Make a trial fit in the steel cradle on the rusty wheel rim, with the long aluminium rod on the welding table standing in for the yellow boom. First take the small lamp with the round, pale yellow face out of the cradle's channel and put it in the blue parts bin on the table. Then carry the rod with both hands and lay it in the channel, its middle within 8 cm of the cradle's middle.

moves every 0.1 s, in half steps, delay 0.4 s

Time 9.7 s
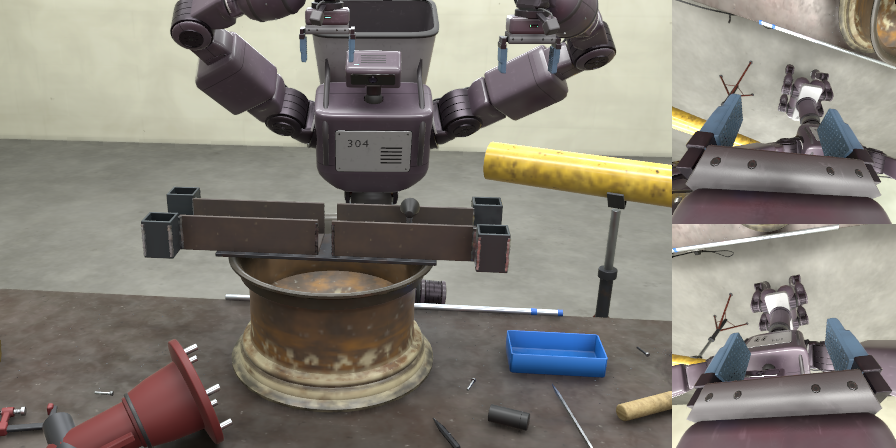C521 R493572691501600500400501503094e414554715 L598573663501600500400501503094e649568719

hold
L491506493
L481514484
L463524469500502500500
L446534454500504500496
L435542443
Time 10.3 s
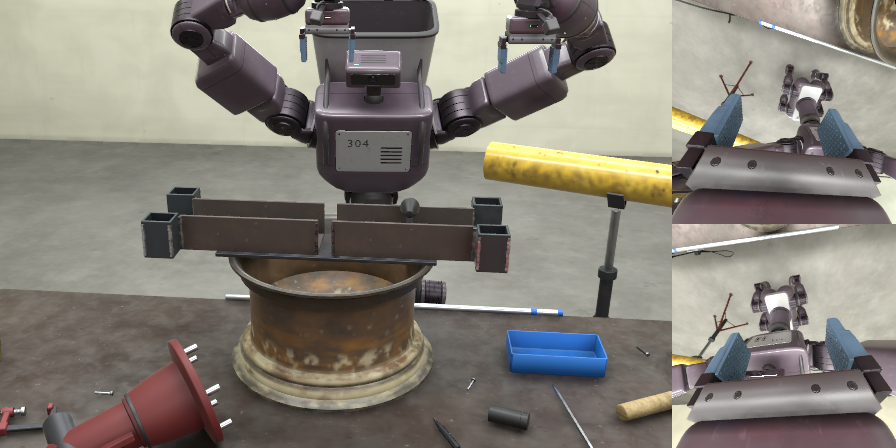C521 R493571691501600500400501503094e414554715 L598573662501600500400501503094e648568719

L431548440500504500500e454492450
L429548438e450494450
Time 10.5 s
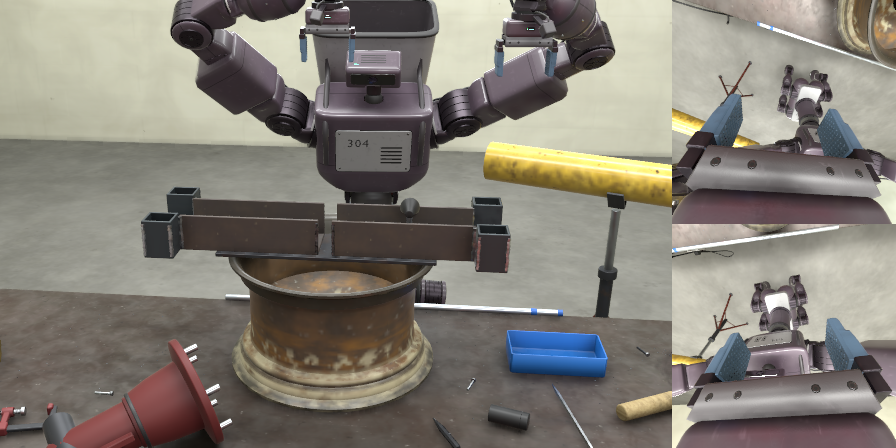C521 R493572691501600500400501503094e414554715 L594575659501600500400501504094e646567716

L427546438498504502497e445498446
L426550436e441502445
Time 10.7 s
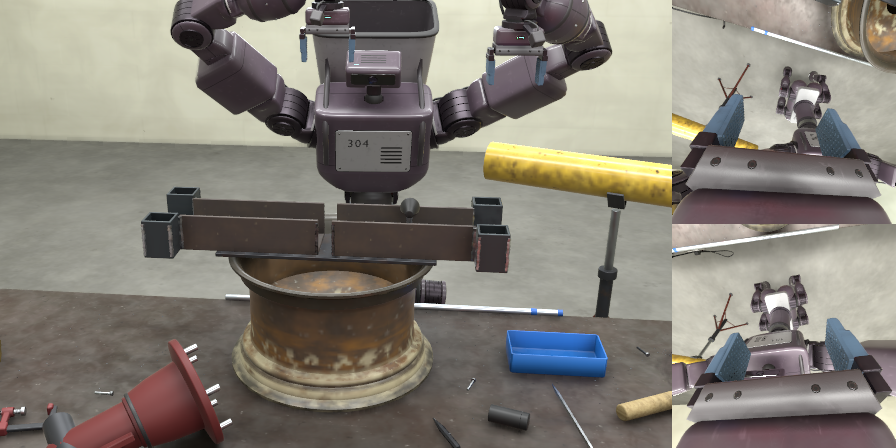C521 R493572691501600500400501503094e414554715 L587580653501600500400501505090e642567710

L426550436500504500500
L427548438500504500500
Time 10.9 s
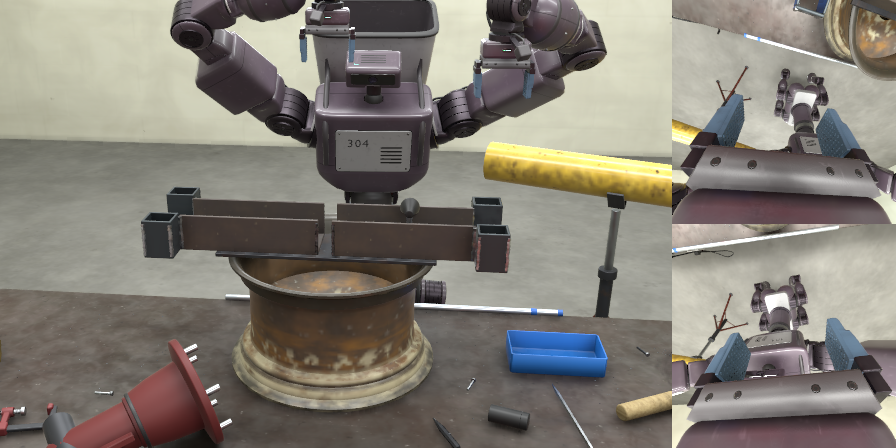C521 R493572691501600500400501503094e414554715 L579585646501600500400501507090e636566705

L427548440498504500496
L427548438498504500500
